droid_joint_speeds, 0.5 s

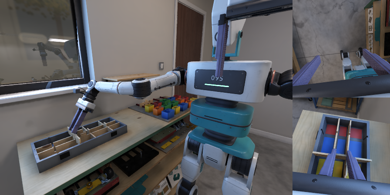R joints 85 0 91 77 -51 -81 -79, 593 -552 97, 57 -1 -82, -2 -100 0, 31. L joints 152 23 -124 80 -36 100 -136, 414 150 413, 0 0 -100, 0 -100 0, 128. Torso joints 386. Base. Camera 793 185 443, -70 -67 -26, -69 73 -2

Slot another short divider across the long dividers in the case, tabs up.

[-0.04, 0.00, 0.02, -0.01, 0.03, 0.03, -0.01, 0.85, 0.00, 0.00, 0.00, 0.00, 0.00, 0.00, 0.00, 0.00, 0.000, 0.000, 0.000, 0.000]
